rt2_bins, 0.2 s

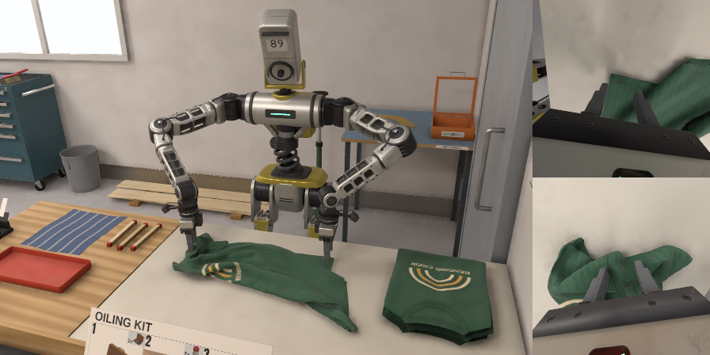R 451 -237 847, 0 0 -100, -96 -28 0, 47. L 374 238 843, 0 0 -100, 100 4 0, 46. Base. Camera 1728 499 1729, -86 -30 -40, -31 95 -4

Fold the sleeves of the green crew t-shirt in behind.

0 128 128 115 128 128 128 146 128 128 117 128 128 128 149 128 128 128
